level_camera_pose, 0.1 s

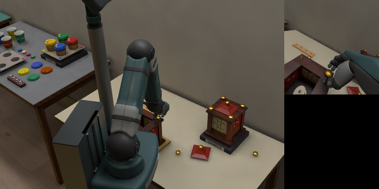R 6 1173 1415, -24 95 22, 66 -1 75, 34, tips 15 22 124, 24 71 126, 6 71 125. Base. Camera 1361, -4 59 81, 100 7 0
R502793604476595522566499575034t500500500i500500500m500500500 B500500500

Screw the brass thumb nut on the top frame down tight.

R501793604486599508549499587034
